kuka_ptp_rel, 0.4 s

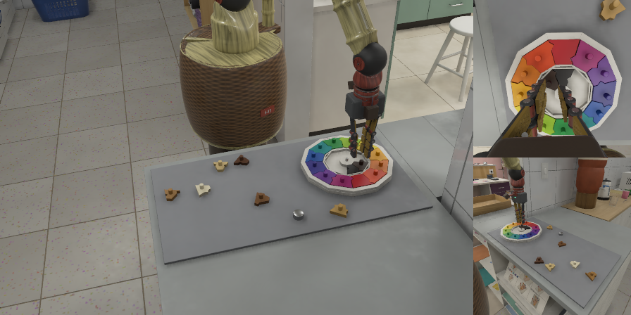R joints 0 25 33 86 0 35 21, 620 2 81, 0 0 -100, -36 -93 0, 22. Torso joints 316. Base. Camera 1355 -892 922, -67 44 -60, 58 81 -6

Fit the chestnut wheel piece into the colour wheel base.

PTP_REL {A1 5.43, A2 -6.25, A3 2.65, A4 7.27, A5 0.30, A6 -3.85, A7 -36.50}
